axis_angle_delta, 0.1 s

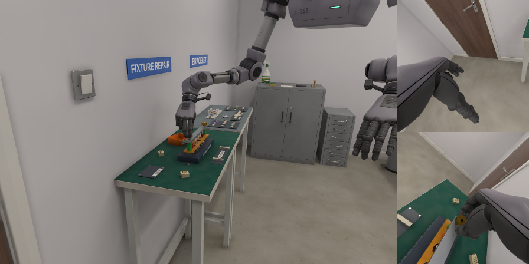R 481 -297 128, 0 0 -100, 77 64 0, 23, tips 15 27 125, 22 65 125, 5 66 125, -11 40 66, -27 38 60. L 381 348 240, 0 0 -100, -100 0 0, 96, tips 15 12 123, 26 -105 124, 5 -106 125, -16 -106 122, -40 -102 103. Base. Camera 1115 560 476, -59 -75 -30, -78 62 1

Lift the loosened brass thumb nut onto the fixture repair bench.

right position: 0.0 0.0 0.1; gripper: 0.6; thumb: 0.3 2.5 -0.9; index: -0.1 -1.1 -0.3; middle: 0.0 -1.0 -0.4; ring: 0.0 0.0 -0.2; little: 0.0 0.0 -0.2
left position: 0.0 0.0 0.0
base: 0.0 0.0 0.0
